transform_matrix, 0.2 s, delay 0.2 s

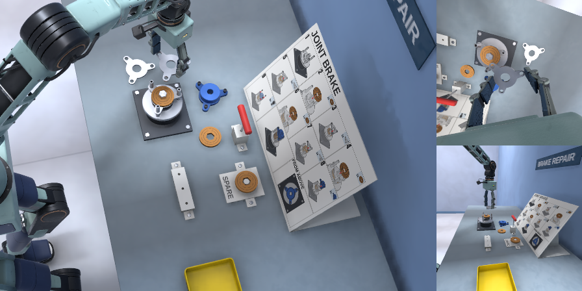R 514 239 969, -1 0 -100, -50 86 1, 79. Base. Camera 278 -641 2384, 19 39 -90, 96 -25 9
matrix: -0.863 -0.505 -0.005 0.514 -0.505 0.863 0.004 0.239 0.003 0.006 -1.000 0.969; gripper: 0.079
base: 0.000 0.000 0.000

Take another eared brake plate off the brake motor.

matrix: -0.863 -0.505 0.003 0.555 -0.505 0.863 0.009 0.309 -0.007 0.006 -1.000 0.920; gripper: 0.068
